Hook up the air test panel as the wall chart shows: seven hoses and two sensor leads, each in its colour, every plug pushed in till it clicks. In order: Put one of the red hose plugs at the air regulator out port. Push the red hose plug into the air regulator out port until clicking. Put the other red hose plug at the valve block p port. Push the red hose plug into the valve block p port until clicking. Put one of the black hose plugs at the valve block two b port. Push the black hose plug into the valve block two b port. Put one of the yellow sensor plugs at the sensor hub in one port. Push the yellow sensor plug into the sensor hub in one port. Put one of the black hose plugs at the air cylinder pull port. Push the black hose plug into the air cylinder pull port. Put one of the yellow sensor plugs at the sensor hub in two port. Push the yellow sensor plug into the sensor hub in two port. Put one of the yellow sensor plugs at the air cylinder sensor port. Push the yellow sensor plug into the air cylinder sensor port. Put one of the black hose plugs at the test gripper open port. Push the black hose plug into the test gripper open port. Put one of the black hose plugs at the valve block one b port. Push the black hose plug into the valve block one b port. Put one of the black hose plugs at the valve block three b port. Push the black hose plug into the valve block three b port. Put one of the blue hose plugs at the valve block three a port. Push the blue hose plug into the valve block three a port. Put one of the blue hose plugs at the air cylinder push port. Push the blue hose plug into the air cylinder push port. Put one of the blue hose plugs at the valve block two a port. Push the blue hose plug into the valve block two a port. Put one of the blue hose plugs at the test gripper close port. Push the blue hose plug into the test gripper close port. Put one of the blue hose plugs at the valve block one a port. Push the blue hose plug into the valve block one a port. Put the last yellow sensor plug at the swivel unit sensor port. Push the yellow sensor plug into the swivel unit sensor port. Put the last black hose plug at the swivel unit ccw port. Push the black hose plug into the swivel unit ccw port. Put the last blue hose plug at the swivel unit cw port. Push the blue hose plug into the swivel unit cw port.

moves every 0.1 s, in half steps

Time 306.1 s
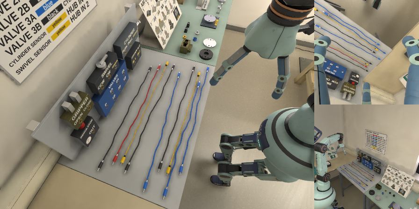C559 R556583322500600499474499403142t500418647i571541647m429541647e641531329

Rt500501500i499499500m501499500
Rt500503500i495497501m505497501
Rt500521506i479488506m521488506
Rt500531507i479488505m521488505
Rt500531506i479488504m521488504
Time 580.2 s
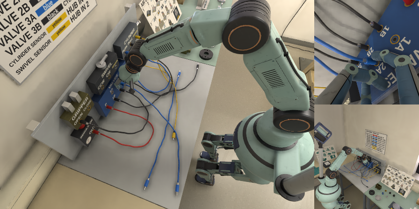C559 R462671382461591514414458531030t500528602i518509644m482509645e556568348

hold
hold
R509502497
R520502495
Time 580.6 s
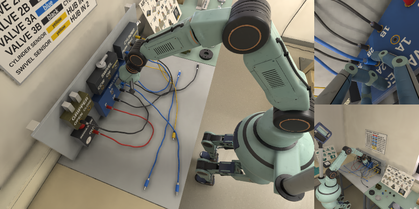C559 R462671382461591514414458531029t500528602i517509646m483509647e556568348

R520502495
R513502496
hold
hold
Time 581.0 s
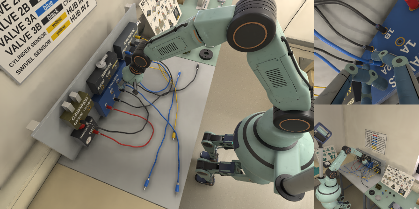C559 R465672381461591514414458531028t500528602i517509646m483509647e558566347

hold
hold
Ri491495500m509496500
Rm510495499
Ri490495499m510495499
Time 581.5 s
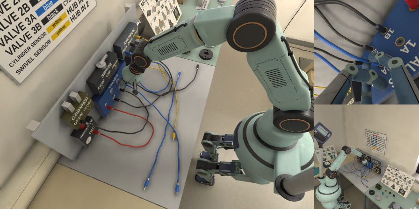C559 R465672381461591514414458531019t500528602i511506647m490506647e558566347

Ri491496498m506496498
Ri487494495m510495496
Ri485494494m514494494
Rt500500499i483494492m516494493
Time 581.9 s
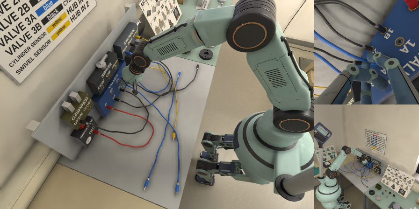C559 R465672381461591514414458531016t500528602i509503648m490504648e558566347

Ri481494489m518494491
Ri480495489m521495488
Ri480497489m521496488
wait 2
R499500501
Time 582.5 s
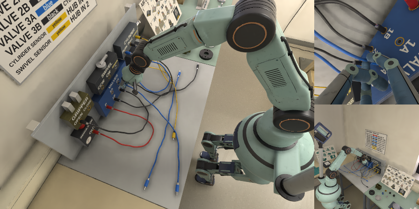C559 R465672381461591514414458531016t500528601i509503648m491503648e558566347

R491500503
R486500505
R481500506
R478500509
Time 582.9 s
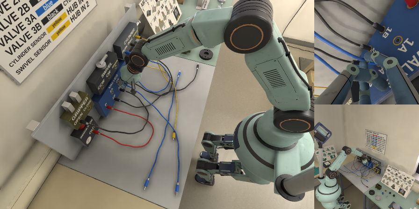C559 R463672382461591514414459531015t500528601i509497646m491497646e556567348

R477500511t500500499i494508498m506508499
R478498509i492513498m508513499
R477498508i493514499m507514500
R479500506t500500501m506515501
